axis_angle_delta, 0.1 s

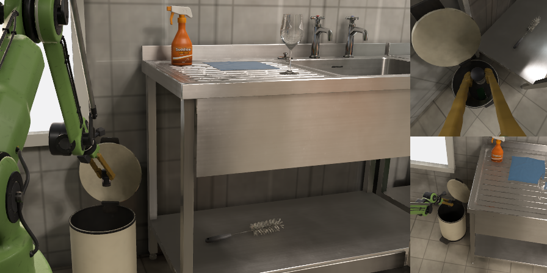R 348 911 535, 40 47 -79, 76 -64 0, 30. Camera 167 -728 1132, 31 91 -27, 95 -32 2

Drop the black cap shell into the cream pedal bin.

position: -1.3 1.1 -5.4; rotation: -0.61 0.77 0.18 0.4; gripper: 2.5
